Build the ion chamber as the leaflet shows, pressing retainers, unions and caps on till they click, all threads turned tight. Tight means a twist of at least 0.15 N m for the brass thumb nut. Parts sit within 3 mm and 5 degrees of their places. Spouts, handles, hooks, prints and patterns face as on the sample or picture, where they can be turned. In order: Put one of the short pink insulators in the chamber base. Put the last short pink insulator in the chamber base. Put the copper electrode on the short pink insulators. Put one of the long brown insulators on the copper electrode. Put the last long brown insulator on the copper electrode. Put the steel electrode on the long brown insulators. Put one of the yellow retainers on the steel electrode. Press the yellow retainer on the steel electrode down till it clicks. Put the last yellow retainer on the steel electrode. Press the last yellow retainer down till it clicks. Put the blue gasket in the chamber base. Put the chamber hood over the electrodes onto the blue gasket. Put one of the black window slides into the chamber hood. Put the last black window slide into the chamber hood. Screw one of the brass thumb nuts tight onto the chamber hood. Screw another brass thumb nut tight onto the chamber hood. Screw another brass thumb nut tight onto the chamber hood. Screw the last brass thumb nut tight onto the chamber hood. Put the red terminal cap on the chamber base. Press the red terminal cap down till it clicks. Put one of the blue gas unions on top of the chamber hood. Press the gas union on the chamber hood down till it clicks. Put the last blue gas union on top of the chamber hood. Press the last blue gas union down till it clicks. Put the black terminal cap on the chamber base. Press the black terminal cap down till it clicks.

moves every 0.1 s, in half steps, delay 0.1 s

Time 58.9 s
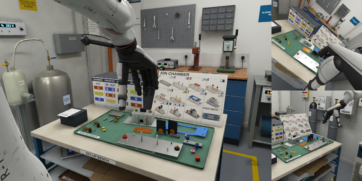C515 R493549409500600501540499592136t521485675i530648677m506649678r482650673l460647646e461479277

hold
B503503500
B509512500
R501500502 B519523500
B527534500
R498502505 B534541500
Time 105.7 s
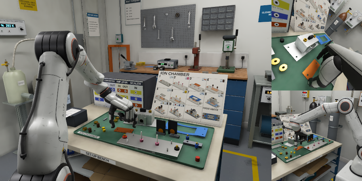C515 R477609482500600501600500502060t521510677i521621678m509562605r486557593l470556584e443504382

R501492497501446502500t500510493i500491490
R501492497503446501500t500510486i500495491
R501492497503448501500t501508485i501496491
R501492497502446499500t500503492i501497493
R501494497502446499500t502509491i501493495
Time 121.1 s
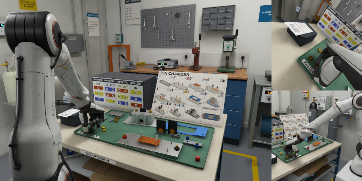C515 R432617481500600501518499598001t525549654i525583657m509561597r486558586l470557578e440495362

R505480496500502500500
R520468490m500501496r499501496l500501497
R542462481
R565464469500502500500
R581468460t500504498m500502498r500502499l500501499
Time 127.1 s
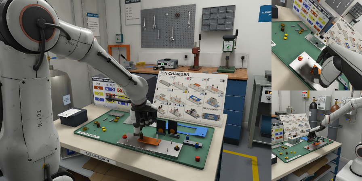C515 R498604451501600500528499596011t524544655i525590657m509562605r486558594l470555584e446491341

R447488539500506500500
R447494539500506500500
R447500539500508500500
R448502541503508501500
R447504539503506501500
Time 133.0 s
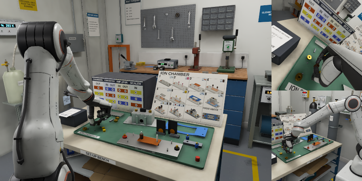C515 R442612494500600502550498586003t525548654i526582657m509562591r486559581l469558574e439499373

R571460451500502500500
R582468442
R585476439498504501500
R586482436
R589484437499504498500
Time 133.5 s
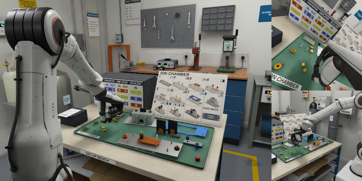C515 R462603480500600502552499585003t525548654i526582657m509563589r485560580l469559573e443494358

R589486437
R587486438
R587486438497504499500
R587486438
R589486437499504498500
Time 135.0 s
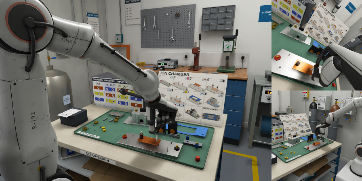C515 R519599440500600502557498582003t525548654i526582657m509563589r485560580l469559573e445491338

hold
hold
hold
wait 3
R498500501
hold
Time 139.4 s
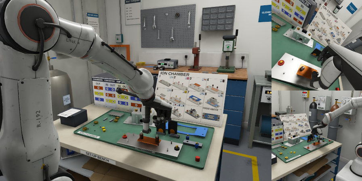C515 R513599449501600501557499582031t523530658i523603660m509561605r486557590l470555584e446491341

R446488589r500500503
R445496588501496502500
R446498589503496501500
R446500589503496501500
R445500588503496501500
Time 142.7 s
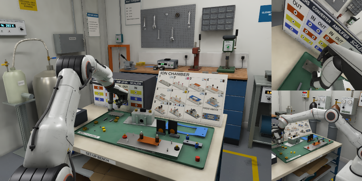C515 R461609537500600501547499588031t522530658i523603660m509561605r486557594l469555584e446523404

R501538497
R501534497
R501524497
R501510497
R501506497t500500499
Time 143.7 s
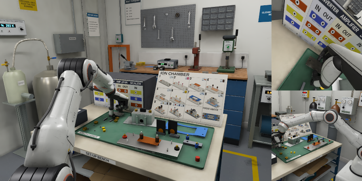C515 R462618537500600501547499588025t523534657i523600658m509561601r486557590l470556581e446525405

Rm500500495r500500496l501501497
Rt500503499m500500496r500501496l500501497
Rm500500496r499501496l500501497
Rm500500496r499501496l500501497
Rm500501496r499501496l500501497
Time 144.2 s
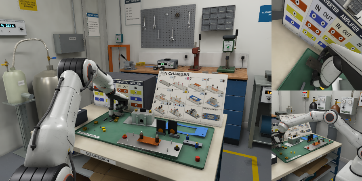C515 R462618537500600501547499588025t523534656i523600658m509561594r486558584l470558576e446525405

Rm500501497l500501497
R500500496m500502498r500502498
R500490494m500502498
R501476493r500502499
R507454486500498500500
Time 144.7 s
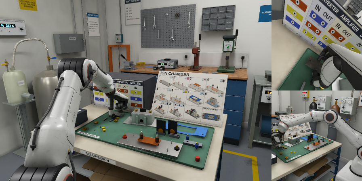C515 R462617537500600501547499588026t523534656i523600658m509564589r486560580l469559572e446525405

R515440472
R525436451
R536446431
R544458417
R546470412498498501500
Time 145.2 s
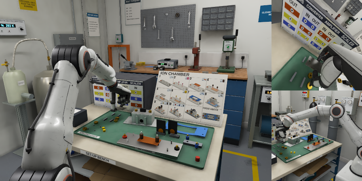C515 R468604525501600502546498589027t523534656i523600658m509564589r486561580l469559572e448514395

R546480412
R548484411
R547484409
R546486412498498501500
R549486408
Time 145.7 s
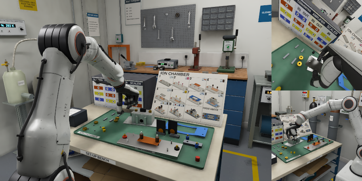C515 R480599501500600502545498589027t523534656i523600658m509564589r486561580l469559572e450501376

R549486408
R547486409
R548488411497498499500
R546486412
R546486412
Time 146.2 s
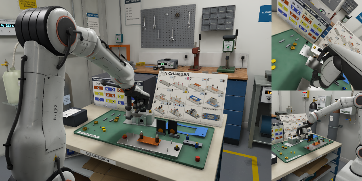C515 R493597477501600502544498590027t523534656i523600658m509564589r486561580l469559572e450494357

R547488409
R548492411498498501500
R548498411
R547504414
R536518431
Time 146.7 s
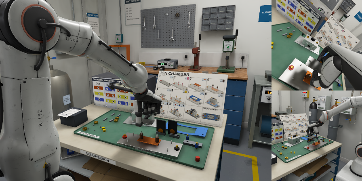C515 R505595453500600502543498590027t523534656i523600658m509564589r486561580l469559572e446491341

R526528453
R516530472
R506524489
R502516495
R499508498
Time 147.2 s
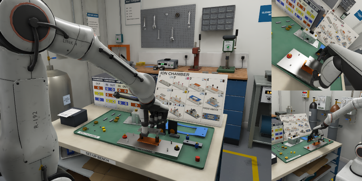C515 R510602444500600501543499590027t523534656i523600658m509564589r486561580l469559572e445491339

hold
hold
hold
hold
hold
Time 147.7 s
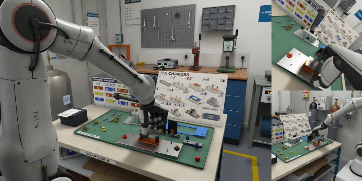C515 R510603444500600501543499590027t523534656i523600658m509564589r486561580l469559572e446491339

R500498500
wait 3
R499500498
R498504496502498499500
R498506496
R501508497
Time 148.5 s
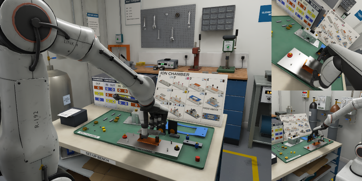C515 R510604444501600501542498591027t523534656i523600658m509564589r486561580l469559572e446491339

R499508498
R499510498
R499508498
R499508498
R499508498
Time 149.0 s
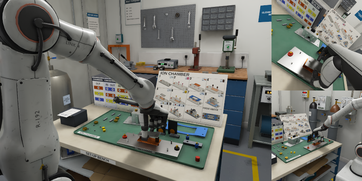C515 R510606444501600501542498591027t523534656i523600658m509564589r486561580l469559572e446491340

R499508498
R500506500
hold
R499498498
hold
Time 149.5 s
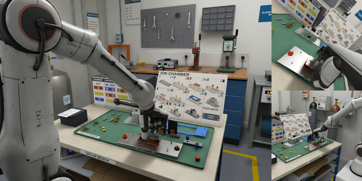C515 R510608444501600502542498591027t523534656i523600658m509564589r486561580l469559572e447491341

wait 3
R500498500
Rt500501500i500499500
Rt500500501i500500501
hold
hold
R499484498i500499499
R496472502t500499499i499501500m500498517r500496514l501496513
R484468509500502500500t500501498i500499499m500498515r500497512l501496511
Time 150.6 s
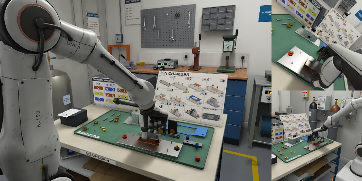C515 R510607444501600502542498591028t523533657i523600659m509564589r486561580l469559572e446491340

R470472517500504500500t500504498i500497499m500499507r500499505l501499505
R457478526500506500500t500500499i500500498m500500504r500500504l500500503
R450488531500508500500t501504499i501496498
R447496533500508500500t501505500i501493499
R445500534500506500500i501494500r500500501
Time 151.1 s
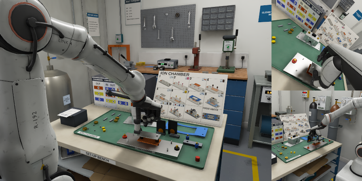C515 R501600450501600501546498589024t523535655i523599657m509561605r486557593l469555584e444491337

R445506534501506502500t501503500i501495500
R443510534501508502500t501502500i501496500
R439510536501508502500i500496500
R436510539500508500500t500502500
R427516543500510500500t500503500
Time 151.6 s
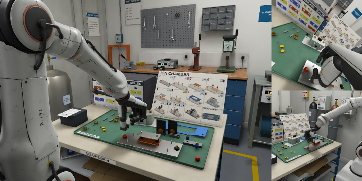C515 R486602459501600501552498585013t525541655i525590657m509561606r486557594l469555585e444491340

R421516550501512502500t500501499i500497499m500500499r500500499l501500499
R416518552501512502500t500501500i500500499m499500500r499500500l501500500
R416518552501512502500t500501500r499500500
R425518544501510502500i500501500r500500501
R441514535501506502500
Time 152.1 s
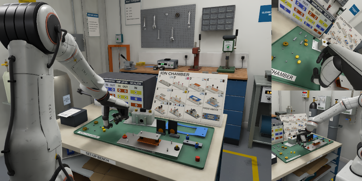C515 R464607473501600501561499579010t525543655i525588656m509561605r485557594l470555585e443493353

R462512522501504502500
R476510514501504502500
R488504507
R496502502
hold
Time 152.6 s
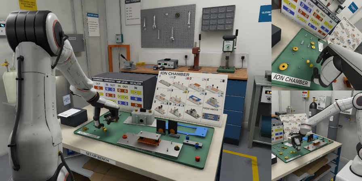C515 R454610479500600501565499576010t525544655i525589656m508561605r486557594l470555585e441495361

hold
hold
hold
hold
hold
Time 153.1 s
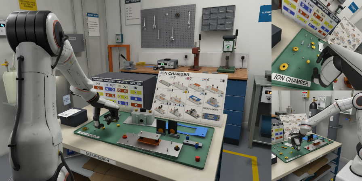C515 R454610480500600501565499576010t525544655i525589656m508561605r486557594l470555585e441495361

R505494502500496500500
R512490508502492499500
R521490515502486499500
R528494521500480500500
R532496526500476500500
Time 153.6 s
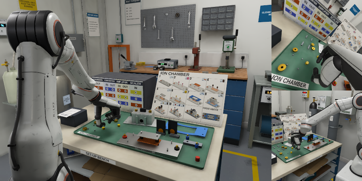C515 R456609482500600501560499580010t525544655i525589656m508561605r486557594l470555585e442495361

R536496529500474500500
R536498529502474499500
R534498525503476501500
R530498520503480501500
R525498520502482499500
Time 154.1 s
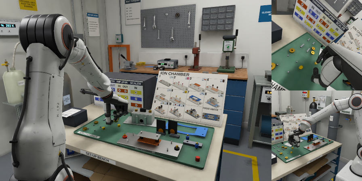C515 R465609489501600501539499592010t525544655i525589656m508561605r486557594l470555585e446497366

R519500516502486499500
R517502510503490501500
R511500506503492501500
R508500503
R504502500500498500500
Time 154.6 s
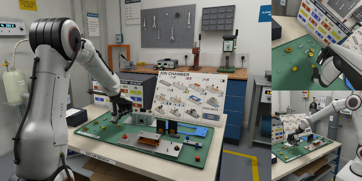C515 R470609494501600501528498596010t525544655i525589656m508561605r486557594l470555585e449498370

R502502499
R501500497
hold
hold
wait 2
R496506502
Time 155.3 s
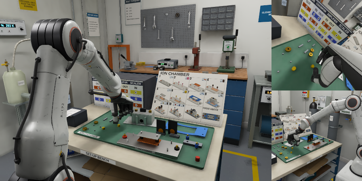C515 R470610494501600501527499596010t525544655i525589656m508561605r486557594l470555585e449498370

R495516504
R494526507500498500500
R496530506
R498530501
R499520498
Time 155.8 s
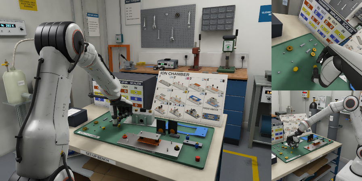C515 R469615496501600501526499597010t525544655i525589656m508561605r486557594l470555585e450500374

R501512497
R501506497
hold
hold
hold
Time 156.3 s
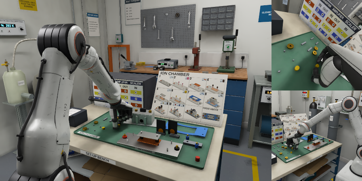C515 R469619496501600501526499597010t525544655i525589656m508561605r486557594l470555585e450501376

Rt500505500i500496501
hold
Ri500495500
Rt500503500i501494500
Ri501494500m500501500
Rt500503500i501494500
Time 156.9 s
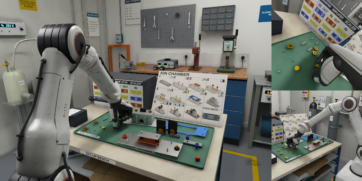C515 R469619496501600501526499597002t525549655i525584657m508561605r486557594l470555585e450501376

Rt500500499i500499499r500500499
Rt500502498i500497498m500500498r500500497l500501498
Rt500503497i500496497m500500495r500500496l501500496
Rt500502499i500498499r500500496l501501496
Ri500498499m500500495r500500496l501501496
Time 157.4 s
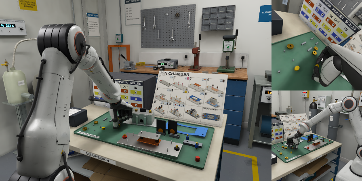C515 R469619496501600501526499597000t525550654i526581656m509562603r486557592l470556583e450501376

Rm500500496r500500496l500501497
Rr500501497l500501497
Rr500502498
hold
R501492497
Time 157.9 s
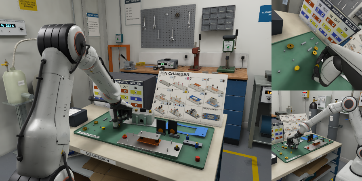C515 R469619496501600501526499597001t524550654i526581656m509562597r486558586l470557577e450501376

R502480495
R511468485
R521464467
R533460449
R543462432
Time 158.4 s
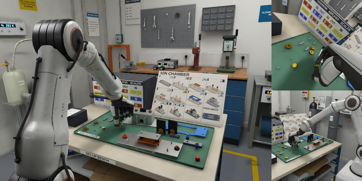C515 R472613491501600502526498597001t524550654i526581656m509562597r486559586l470557577e450499371

R551468425
R552474422
R552476422t500503499i500497499m500500498r499500499
R553476420m500501497r499501498l500500499
R553478420t501504499m500501497r499501497l500501498
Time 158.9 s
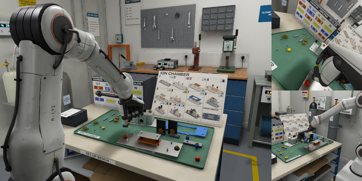C515 R486605471501600502526498597001t524550654i526581656m509562596r486559586l470557577e449493354

R553482420i501496498m500501497r500501496l500501497
R551484425m500501496l500501497
R542488439t501504498r500501497
R531492455r500502498l500501498
R521496467
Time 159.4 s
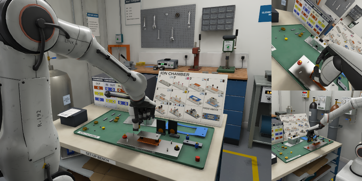C515 R498601452501600502526498597001t525550654i526581656m509564590r486560581l469559573e446491341

R513500479
R509502490t500503499i500496499m500500499
Rt500502499i500498499m500500501r500499501l501499501
R501500497498502501500t500502500m500499503r500498503l501498503
Rm500499505r500498504l501498504
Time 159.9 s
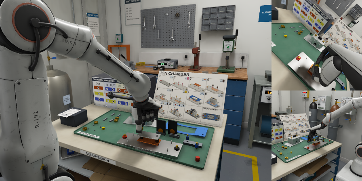C515 R501601449501600501526499597001t525550654i526581657m509564590r486560581l469559573e445491339

Rm500499504
hold
R500500500t500502499m500500502r500500502l501500501
R499504498
R499506498
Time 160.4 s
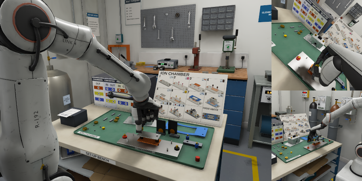C515 R501601449500600501527499596000t525550655i526582657m509562595r486559585l469557577e445491339

R499506498
R499506498
R501508497
R501510497499498498500
R499510498
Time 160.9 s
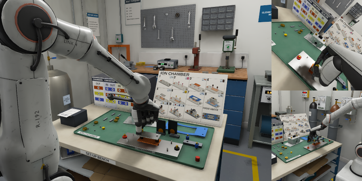C515 R501603448500600501526499596000t525550655i526582657m509562596r486559586l470557577e446491340

R499508498500500500500
R500508500
R502506499
R501504497t500503499i501496499r500500499
R499498498m500500499
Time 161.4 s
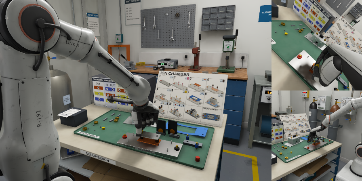C515 R501605449501600500526499597000t525550654i526582656m509562596r486559586l470557577e446491341

Rr499500498l500500499
Rm500500498
R502500499
hold
Rt500502499i500498499
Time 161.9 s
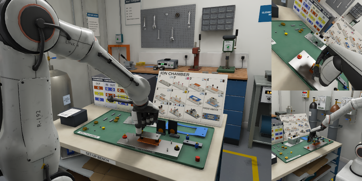C515 R501605449501600500526499597000t525550654i526581657m509562594r485559584l469557576e446491341

Rt500501500i500499500
Rt500499500i500501500m500500501
Rt500498500i500502500
Rt500498500i500503500
Rt500497500i500503500
hold
